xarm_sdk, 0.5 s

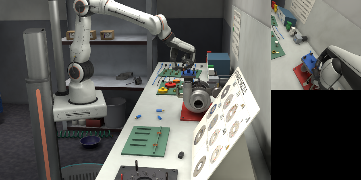R 580 -248 1028, 6 1 -100, 100 6 6, 0, tips 24 50 155, 26 80 156, 9 63 92, -14 59 82, -31 58 74. Base. Camera 27 -1835 1450, 17 94 -30, 98 -19 -3
arm.set_servo_cartesian([580.0, -247.8, 1027.7, 176.4, -0.2, 93.5])
arm.set_gripper_position(2)
arm.move_thumb(23.5, 50.1, 154.7)
arm.move_index(25.9, 80.1, 156.3)
arm.move_middle(9.2, 63.2, 91.6)
arm.move_ring(-14.5, 59.4, 81.6)
arm.move_little(-30.6, 58.3, 74.3)
base.move(0.0, 0.0, 0.0)

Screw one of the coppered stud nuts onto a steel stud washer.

arm.set_servo_cartesian([581.0, -248.9, 1018.2, 176.4, -0.2, 93.4])
arm.set_gripper_position(0)
arm.move_thumb(23.6, 53.9, 153.4)
arm.move_index(26.5, 77.3, 155.5)
arm.move_middle(9.2, 62.8, 91.8)
arm.move_ring(-14.4, 59.0, 81.9)
arm.move_little(-29.9, 58.1, 74.6)
